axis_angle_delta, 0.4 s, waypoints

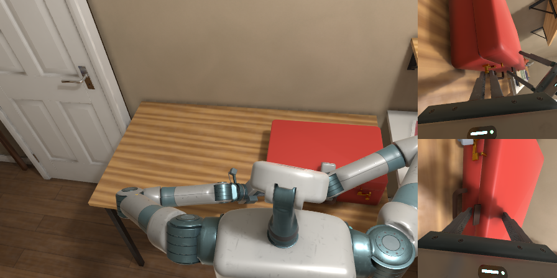R 541 -173 893, 68 -6 -73, 73 -7 68, 90. L 504 1 842, 40 -80 -44, -4 -49 87, 13. Base. Camera -353 27 2050, 67 18 -72, 14 -98 -11

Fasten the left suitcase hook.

right position: -0.2 0.0 -1.2; rotation: 0.01 0.99 0.10 3.4; gripper: 8.8
left position: 0.1 0.1 0.2; rotation: 1.00 -0.01 0.02 4.4; gripper: 1.0
base: 0.1 0.0 0.0
